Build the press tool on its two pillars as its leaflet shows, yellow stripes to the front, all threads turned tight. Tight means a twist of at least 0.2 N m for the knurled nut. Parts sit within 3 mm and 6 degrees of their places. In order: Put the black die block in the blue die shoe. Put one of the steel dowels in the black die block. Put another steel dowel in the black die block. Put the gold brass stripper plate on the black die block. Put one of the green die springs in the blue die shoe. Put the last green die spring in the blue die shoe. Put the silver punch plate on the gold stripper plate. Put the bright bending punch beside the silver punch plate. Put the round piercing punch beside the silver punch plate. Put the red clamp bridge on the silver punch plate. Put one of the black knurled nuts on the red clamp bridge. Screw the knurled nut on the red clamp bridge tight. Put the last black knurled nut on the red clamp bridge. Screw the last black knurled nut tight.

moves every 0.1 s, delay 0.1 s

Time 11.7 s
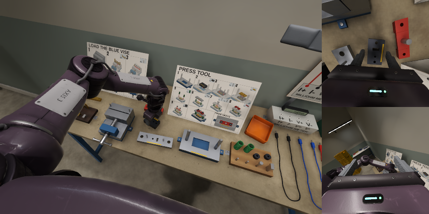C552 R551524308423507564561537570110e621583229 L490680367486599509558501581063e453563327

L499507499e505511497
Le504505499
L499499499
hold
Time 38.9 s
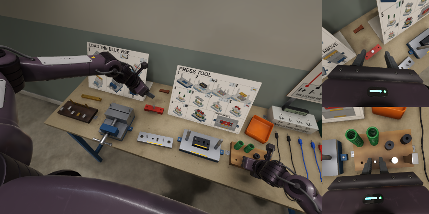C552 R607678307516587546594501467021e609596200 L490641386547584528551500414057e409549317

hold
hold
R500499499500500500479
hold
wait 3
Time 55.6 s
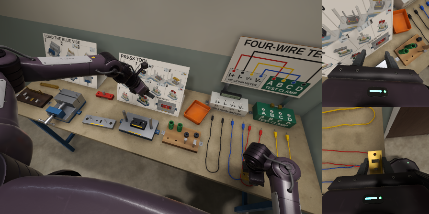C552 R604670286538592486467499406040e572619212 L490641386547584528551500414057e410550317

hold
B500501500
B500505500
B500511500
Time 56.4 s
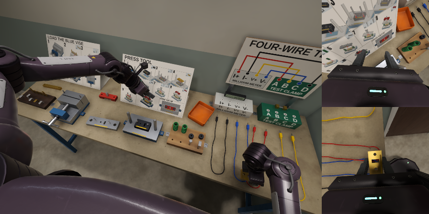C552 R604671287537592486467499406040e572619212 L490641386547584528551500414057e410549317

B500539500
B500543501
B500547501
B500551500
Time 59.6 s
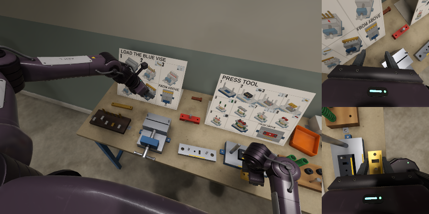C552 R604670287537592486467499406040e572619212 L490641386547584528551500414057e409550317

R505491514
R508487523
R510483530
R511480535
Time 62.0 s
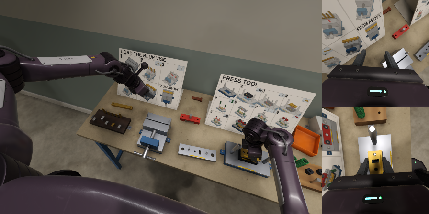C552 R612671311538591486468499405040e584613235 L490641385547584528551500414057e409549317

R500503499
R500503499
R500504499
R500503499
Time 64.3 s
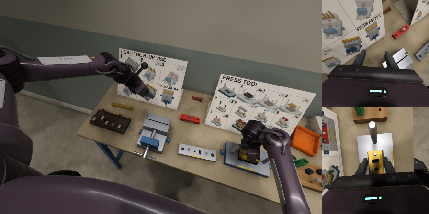C552 R612673311538591486468499405047e586613235 L490641385547584528551500414057e409549317

R500488498
R503477497500498500500
R509468494500494500500
R518463488500490499500
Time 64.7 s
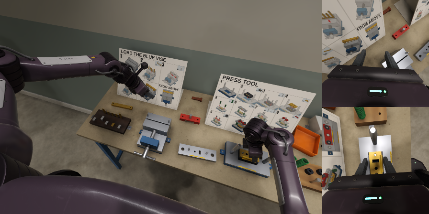C552 R613668311538592487469500405047e583614235 L490641385547584528551500414057e409549317

R529462482500483498500
R538465480500478497500e504502483
R547472485500475496500e522496479
R553483494500473496500e540487479
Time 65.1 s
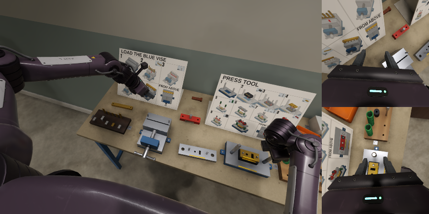C552 R625652304543590497493500400047e579616229 L490641385547584528551500414057e410549317

R555496505500474496500e559474476
R551509511501477497500e566462475
R541520511501482498500e553462480
R529525507501487499500e532472488
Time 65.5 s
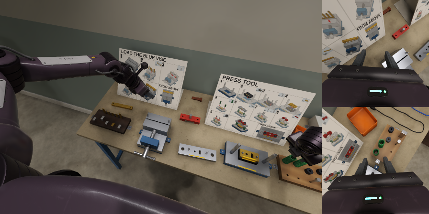C552 R648650306545588515531500405047e601606218 L490641386547584528551500414057e409550317

R514524503501493499500
R503519500
R498510498
R499502498
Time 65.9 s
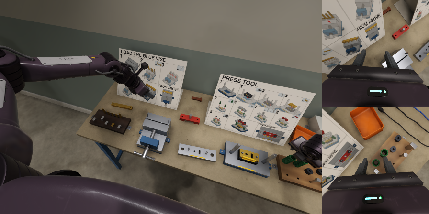C552 R656660308544587520543499410047e610598214 L490641386547584528551500414057e409550317

hold
hold
R499502499501500500490
R498505499
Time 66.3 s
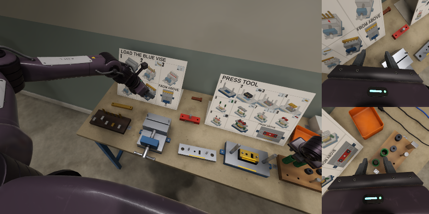C552 R656661308544587521543500410047e610598214 L490641386547584528551500414057e409550317

R498506499
R499506498501500499500
R499510499
R499515499
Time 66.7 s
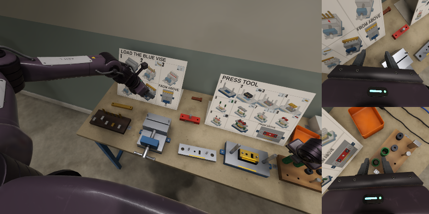C552 R656664308545587522543500410037e610598213 L490641386547584528551500414057e409550317

R499515499
R499513499
R499507499
hold
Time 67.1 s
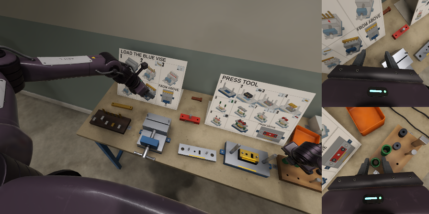C552 R655671308545587522543500410037e610598213 L490641386547584528551500414057e409550317

R499499499
hold
R499499499500500500463
hold
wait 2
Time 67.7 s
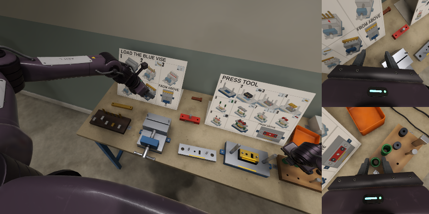C552 R655671308545587522543500410031e610598213 L490641386547584528551500414057e409550317

hold
hold
R500497499
R500489499
R499478499
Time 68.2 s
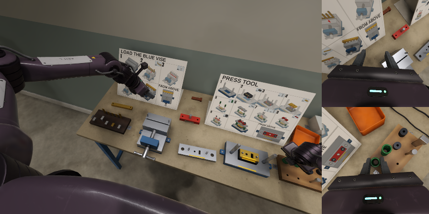C552 R655670308545587522543501410027e610598213 L490641386547584528551500414057e409550317

R495470499500498500500
R489465501500495500500e497504500
R476463503500491500500
R463462506500486500500
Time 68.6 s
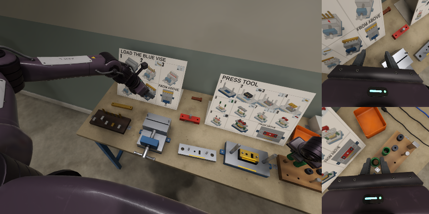C552 R652657309544586525548501412027e610598212 L490641386547584528551500414057e409549317

R457463507499483500500
R454465508499482501500
R451469509500482501500
R448473509500481500500e501499517
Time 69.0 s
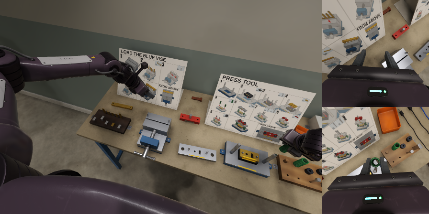C552 R633641312536587535569501427027e607601213 L490641386547584528551500414057e409549317

R445478510500481500500e518482515
R443484509500481501500e527472514
R442491507500481501500e524472515
R444498507500482501500e516478516
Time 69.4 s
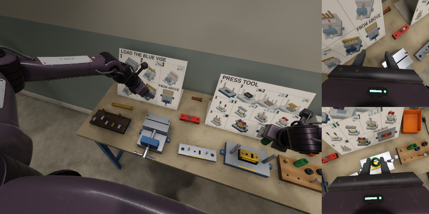C552 R609632317525586544586501450027e613595218 L490641386547584528551500414057e409549317

R456510505500486501500e510484511
R470520503500491501500e506490504
R485521501500495500500e503496498
R495518498500498500500
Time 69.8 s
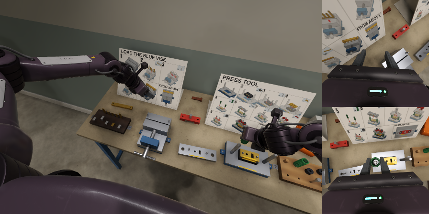C552 R592638320516587547594501466027e619588222 L490641385547584528551500414057e409549317

R499511497
hold
hold
hold
R499504500
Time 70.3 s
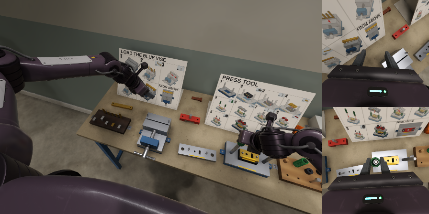C552 R592642320516587547594501467027e618588220 L490641386547584528551500414057e409549317

R499508500
R500510499
R500512498
R500516498
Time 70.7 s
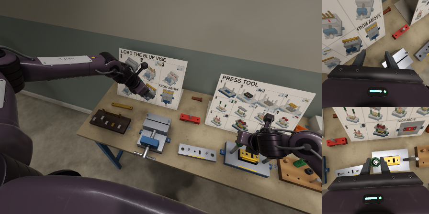C552 R592645320516587547594501467027e618588219 L490641386547584528551500414057e409549317

R500520499
R500526499
R499530499
R499530499
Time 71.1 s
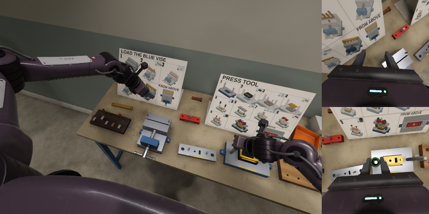C552 R592655320516587547594501467027e618590218 L490641386547584528551500414057e409549317

R499529498
R499522498
R500513499
R500506499
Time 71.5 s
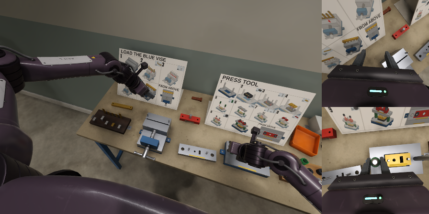C552 R591668320516587547594501467027e616591217 L490641386547584528551500414057e409549317

hold
hold
hold
R500499499500500500510
hold
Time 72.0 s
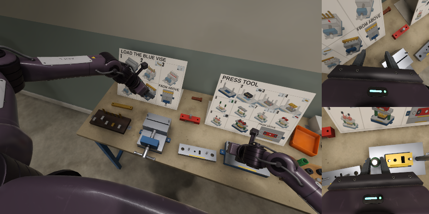C552 R591669320516587547594501467027e616592217 L490641386547584528551500414057e409549317

hold
hold
R500494499
R500485499
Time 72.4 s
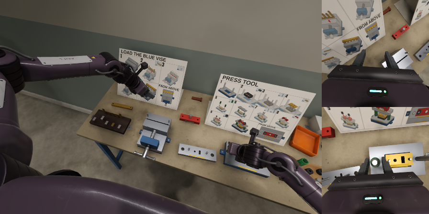C552 R591669320516587547594501467037e616592217 L490641386547584528551500414057e409549317

R500475499
R500469498
R507467497500503500500
R518467496500506500500
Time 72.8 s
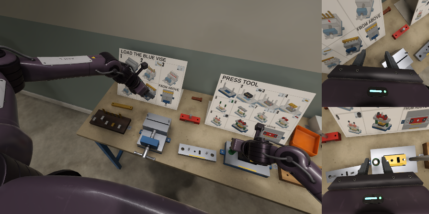C552 R592658320516587547594501466037e617590217 L490641386547584528551500414057e409549317

R532474493500509500500
R546487490500510500500
R555496489500511500500
R557499488500511500500
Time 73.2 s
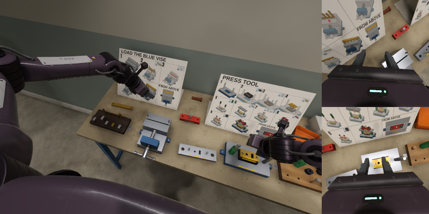C552 R608649316523586545589501454037e621584214 L490641386547584528551500414057e409549317

R556500488500510500500
R555500488500510500500e504490491
R555500488500510500500
R554501488500510499500
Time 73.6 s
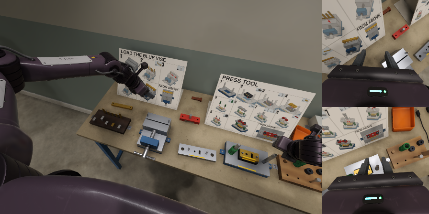C552 R633649312529587541580501440037e624577208 L490641386547584528551500414057e409549317

R555501488500511499500
R555502487500511500500
R549507488500509499500
R538516491500507499500
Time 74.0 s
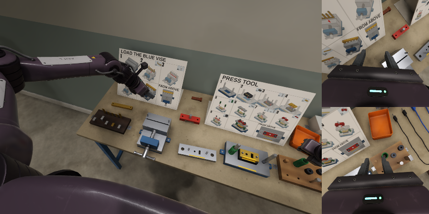C552 R658650306536587535569501428037e625573207 L490641386547584528551500414057e409549317

R523521494500504500500
R509520497500502500500
R501514499
R498506499
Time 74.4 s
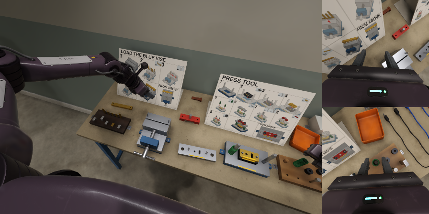C552 R667659304537587533565501424037e624577209 L490641386547584528551500414057e409549317

hold
hold
hold
hold
R499506499500500499500
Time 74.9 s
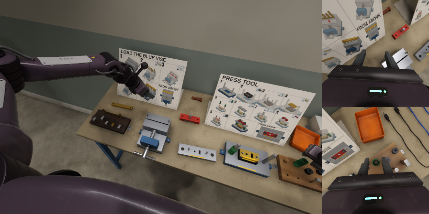C552 R667660304538587533565500424037e624577209 L490641386547584528551500414057e409549317

R499513498
R499516498501500499500
R499516499
R499515499
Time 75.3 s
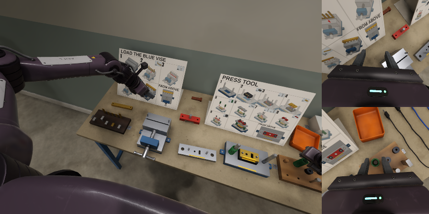C552 R667665304539586533565500424037e623579210 L490641386547584528551500414057e409549317

R499511499
R499506499
R499501499
hold
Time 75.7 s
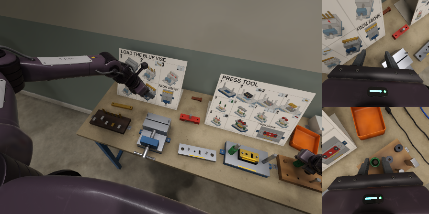C552 R667671304539586533565500424037e622582211 L490641386547584528551500414057e409549317

hold
R499498499500500500463
hold
hold
hold
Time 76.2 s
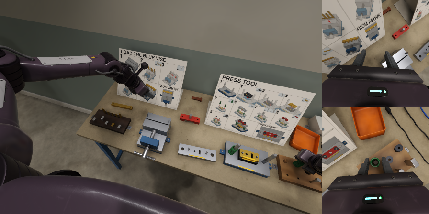C552 R667671304539586533565500424037e622582211 L490641386547584528551500414057e409549317

hold
hold
R499498499
R499489499
R499478499
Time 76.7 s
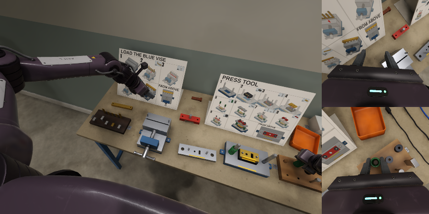C552 R667671304539586533565500424027e622582211 L490641386547584528551500414057e409549317

R495470499
R488465499
R474464500
R462466502
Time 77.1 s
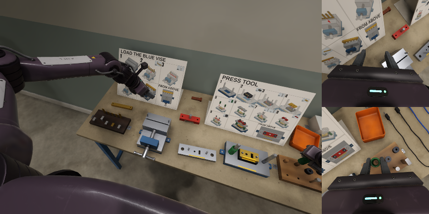C552 R664659304539586533565500424027e624576208 L490641386547584528551500414057e409549317

R455468502
R453468502
R452468502
R454471503
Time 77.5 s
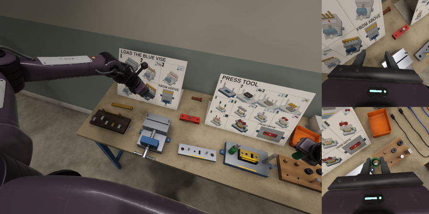C552 R646644306539586534565500424027e626572206 L490641386547584528551500414057e409549317

R461485502
R470501501
R483512500
R494515500
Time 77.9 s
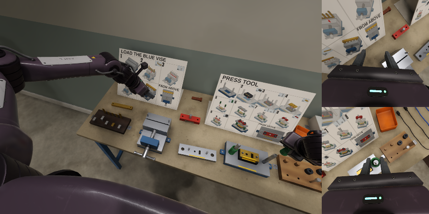C552 R629638307539586533565500424027e625577211 L490641386547584528551500414057e409550317

R498510499
hold
hold
hold
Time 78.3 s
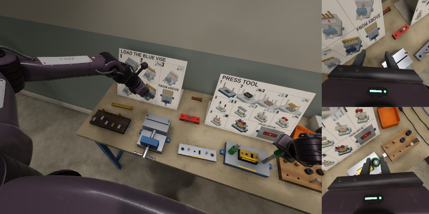C552 R628642307539586533565500424027e623579211 L490641386547584528551500414057e409549317

R500503499
R500508500
R499511500
R499512499
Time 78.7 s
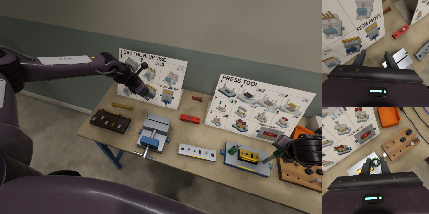C552 R628644307539586533565500424027e624579211 L490641386547584528551500414057e409549317

R500516498
R499520498
R499525499
R500529499
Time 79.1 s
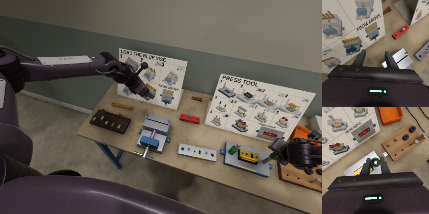C552 R628652307539586533565500424027e623580210 L490641386547584528551500414057e409549317

R499530499
R499528499
R499522498
R499514498
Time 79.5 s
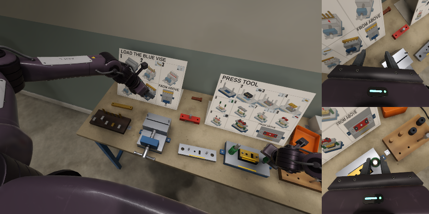C552 R628665307539586533565500424027e621583210 L490641386547584528551500414057e409549317

R499506499
hold
hold
hold
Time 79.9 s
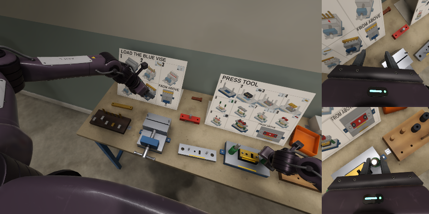C552 R628669307539586533565500424027e621584210 L490641386547584528551500414057e409549317

R499500499500500500510 L500500499500500500515
R499500499500500500508
hold
hold
hold
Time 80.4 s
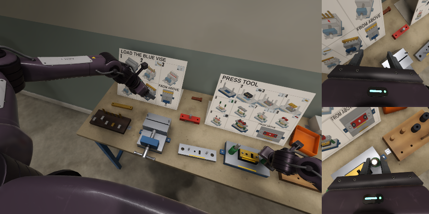C552 R628669307539586533565500424035e620584210 L490641386547584528551500414072e409550317

hold
R500494499 L504500494500502500500
R500485499 L511502486500504500500
R500478500 L521505476500507501500
R501474501500499500500 L530507467500511502500
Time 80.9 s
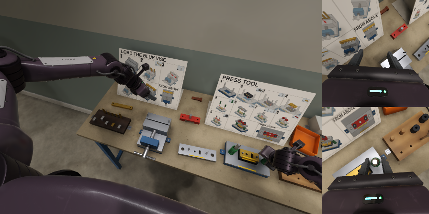C552 R628666307539586533565500424035e621584210 L492642383548584526548499413072e410550317

R503471507500496500500e502498503 L536509461500513502500
R504470518501490500500e501499508 L539510458500514501500
R505472530501484500500 L539510458500514501500
R508475539501480499500 L539509458500514502500
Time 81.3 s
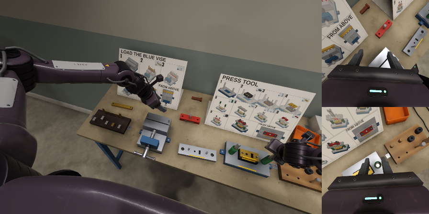C552 R629654312536586537571500430035e622581211 L508646367550585517531501405072e415551321

R508478542501478499500 L539510457500514502500
R507480539502479499500 L538510458500514502500e532503512
R505483531502483499500 L538509458499514501500
R503487522501488500500 L538509457499514501500
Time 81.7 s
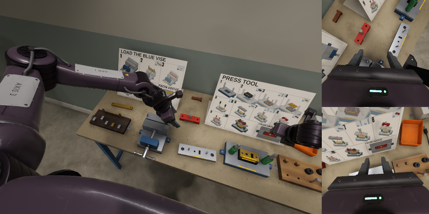C552 R632644329524585548589500455035e623581219 L525651348550587506510501400072e427553325

R501492512501493500500 L537510456500514502500
R500496504 L537509458500514502500
L533513462500513501500
R498499499500500500500 L526520470500510501500
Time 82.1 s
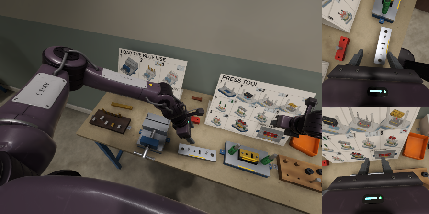C552 R634641336518584551594500467035e622580224 L542655329547588494488500401072e443557328

L516524481500506501500
L506522492
L499516498
L497506499500500499500
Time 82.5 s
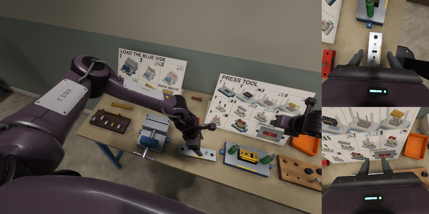C552 R633641336518584551594500467035e622580224 L550665320545589490478500403072e454563327

L499500499
hold
hold
L499509500
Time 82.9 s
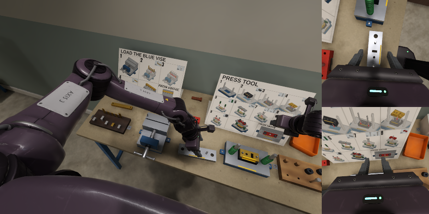C552 R633641336518584551594500467035e622580224 L550667320546588490477500403072e455564327

L499518501
L499521500
L499521500500500500500
L498521499
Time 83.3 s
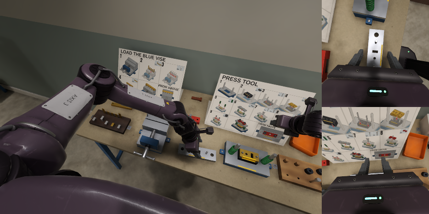C552 R633641336518584551594500467035e622580224 L551673320546588490478500403072e457568326

L498519499
L499517499
L499515499
L498509500
